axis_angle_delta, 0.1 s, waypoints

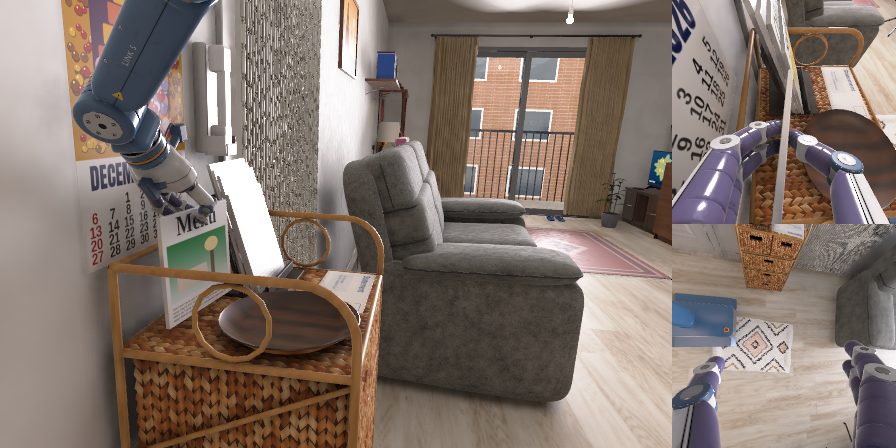R 545 -236 1363, 22 34 -91, 97 5 25, 126, tips 0 -75 146, 12 74 147, -12 74 147. L 510 759 984, 70 -6 -71, -10 -100 -1, 1, tips 0 11 145, 12 -7 145, -12 -8 146. Camera -159 420 1139, 96 16 -22, 17 -99 3

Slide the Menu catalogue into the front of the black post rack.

right position: 0.1 0.0 0.0; rotation: 0.18 -0.86 -0.47 0.4
left position: 1.2 -6.9 2.0; rotation: 0.12 -0.04 -0.99 18.3; gripper: 0.0; thumb: 0.0 -2.3 -1.3; index: 0.0 1.7 -0.8; middle: 0.0 1.7 -0.9
